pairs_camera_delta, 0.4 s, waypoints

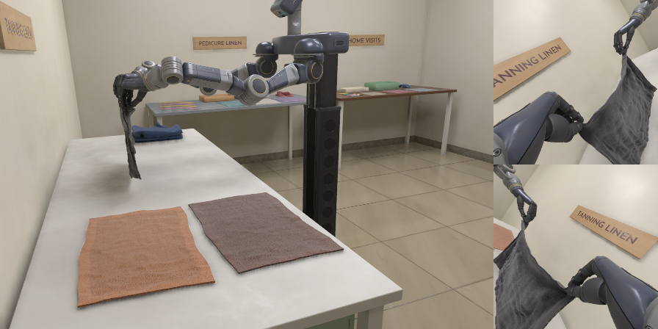R -552 -305 1710, -22 94 -27, -35 -33 -87, 0, tips 18 42 126, 22 55 127, 9 57 128, -13 47 121, -28 49 109. L -410 -202 1343, -43 79 44, 80 56 -21, 0, tips 16 -45 123, 23 -56 127, 5 -41 121, -12 -47 122, -28 -49 110. Base. Camera 1301, -3 -96 -28

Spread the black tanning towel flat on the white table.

R: position x=+0 y=+0 z=+0 thumb thumb_x=+4 thumb_y=+47 thumb_z=-28 index index_x=-4 index_y=-27 index_z=-14 middle middle_x=-5 middle_y=-18 middle_z=-10 ring ring_x=+0 ring_y=+0 ring_z=+0 little little_x=+1 little_y=+0 little_z=+0 | L: position x=+0 y=+0 z=+0 thumb thumb_x=+6 thumb_y=-38 thumb_z=-24 index index_x=-5 index_y=+32 index_z=-16 middle middle_x=+0 middle_y=+3 middle_z=-3 ring ring_x=+0 ring_y=+0 ring_z=+0 little little_x=+0 little_y=-1 little_z=+0 | base forward=+0 left=+0 turn_left=+0.0
